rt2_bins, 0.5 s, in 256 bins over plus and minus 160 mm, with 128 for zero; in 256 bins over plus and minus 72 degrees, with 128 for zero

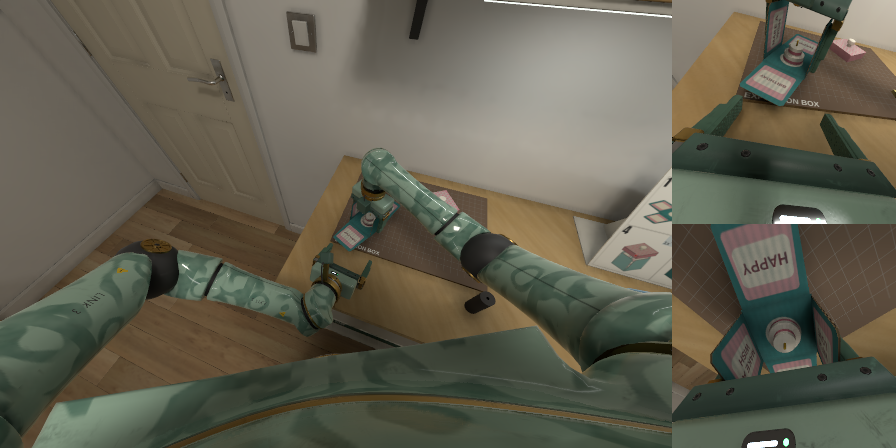R 503 -162 854, -1 0 -100, -81 -59 1, 84. L 391 -83 847, 74 -51 -43, -57 -82 0, 110. Base. Camera 120 -10 1415, 56 -8 -83, -14 -99 0

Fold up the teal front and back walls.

0 128 129 128 127 127 30 66 134 123 126 128 128 128 0 128 128 128
